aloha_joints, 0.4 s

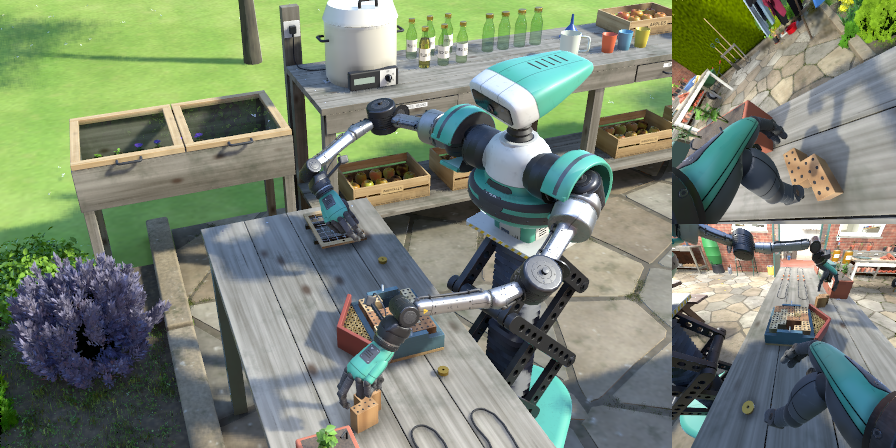R joints 73 84 -80 99 136 -77 -44, 354 -299 145, -50 29 -82, 49 87 0, 73, tips 15 3 124, 24 90 125, 7 92 125, -10 40 66, -21 40 59. L joints 71 23 -55 51 45 -59 21, 718 208 95, 0 0 -100, -100 3 0, 74, tips 15 -2 124, 24 -91 125, 6 -92 125, -10 -40 66, -21 -39 60. Torso joints 278. Base. Camera 1414 1174 1263, -48 -71 -52, -82 57 -4
[1.242, 0.409, -0.957, 0.898, 0.784, -1.037, 0.373, 0.77, 0.015, -0.002, 0.124, 0.024, -0.091, 0.125, 0.006, -0.092, 0.125, -0.010, -0.040, 0.066, -0.021, -0.039, 0.060, 1.278, 1.470, -1.394, 1.736, 2.380, -1.341, -0.774, 0.76, 0.015, 0.003, 0.124, 0.024, 0.090, 0.125, 0.007, 0.092, 0.125, -0.010, 0.040, 0.066, -0.021, 0.040, 0.059, 0.278, 0.000, 0.000, 0.000]

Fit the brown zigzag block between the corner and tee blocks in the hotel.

[1.230, 0.417, -0.955, 0.901, 0.785, -1.021, 0.365, 0.77, 0.015, -0.002, 0.124, 0.024, -0.092, 0.125, 0.006, -0.092, 0.125, -0.010, -0.040, 0.066, -0.021, -0.039, 0.060, 1.279, 1.470, -1.393, 1.737, 2.382, -1.339, -0.773, 0.77, 0.015, 0.002, 0.124, 0.024, 0.091, 0.125, 0.007, 0.092, 0.125, -0.010, 0.041, 0.066, -0.021, 0.039, 0.059, 0.278, 0.000, 0.000, 0.000]
